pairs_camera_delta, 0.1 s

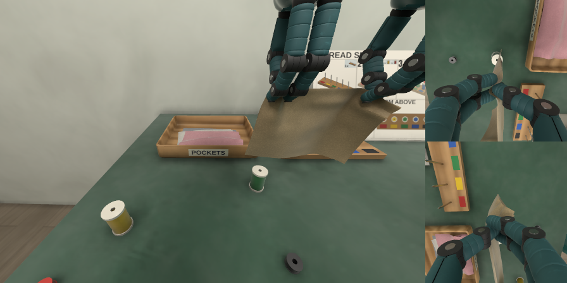R 234 -73 200, -1 81 58, 0 58 -81, 0, tips 0 -4 145, 12 -4 145, -12 4 148. L 95 -72 200, 2 82 57, 1 -57 82, 0, tips 0 4 142, 12 -6 145, -12 -7 145. Base. Head 3 32. Camera 258, 0 -85 -53

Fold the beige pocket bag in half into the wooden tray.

R: position x=-6 y=-2 z=+3 rotation rx=+0.2 ry=+0.0 rz=+0.0 thumb thumb_x=+0 thumb_y=+24 thumb_z=-15 index index_x=+0 index_y=-15 index_z=-9 middle middle_x=+0 middle_y=-24 middle_z=-13 | L: position x=-6 y=-2 z=+3 rotation rx=+0.3 ry=+0.0 rz=+0.0 thumb thumb_x=+0 thumb_y=-16 thumb_z=-9 index index_x=+0 index_y=+15 index_z=-7 middle middle_x=+0 middle_y=+15 middle_z=-7
